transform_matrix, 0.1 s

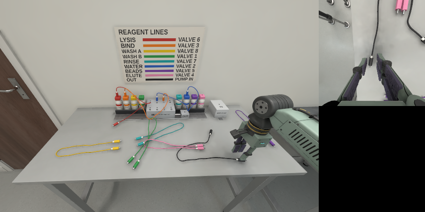R 571 -307 908, 0 -2 -100, 99 17 0, 26. Base. Head 6 36. Camera 243 9 1364, 81 8 -58, 10 -100 0
matrix: -0.166 0.986 0.003 0.571 0.986 0.166 -0.022 -0.307 -0.022 -0.001 -1.000 0.908; gripper: 0.026
base: 0.000 0.000 0.000
head: 0.100 0.621

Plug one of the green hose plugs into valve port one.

matrix: -0.166 0.986 0.003 0.578 0.986 0.166 -0.026 -0.280 -0.026 -0.002 -1.000 0.931
head: 0.099 0.623
